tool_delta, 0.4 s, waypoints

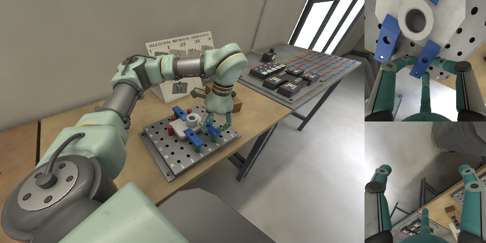R 388 185 98, 0 100 0, -75 0 66, 142, tips 0 -82 147, 71 41 147, -71 41 147. L 112 391 386, -5 100 -3, -6 3 100, 36, tips 0 26 145, 25 -15 147, -21 -10 145. Base. Head 41 43. Camera 469, 0 68 73, 100 0 0

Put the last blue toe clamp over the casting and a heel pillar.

R500501500 L500500499500499500513t500507502i503499500m493494501 B500500500
